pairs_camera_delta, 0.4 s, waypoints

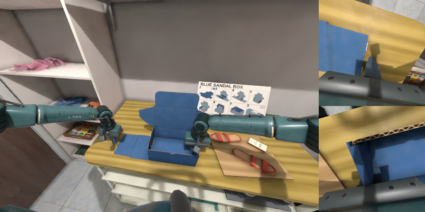R 180 237 565, 1 81 59, -99 -8 12, 9. L -259 204 613, 0 82 58, -99 -8 11, 0. Base. Head 9 35. Camera 541, 0 -82 -58

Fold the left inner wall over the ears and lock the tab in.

R: position x=+0 y=+0 z=+0 rotation rx=-0.1 ry=+0.0 rz=+0.0 grip=-9 | L: position x=+2 y=+7 z=+7 | base forward=+0 left=+0 turn_left=+0.0
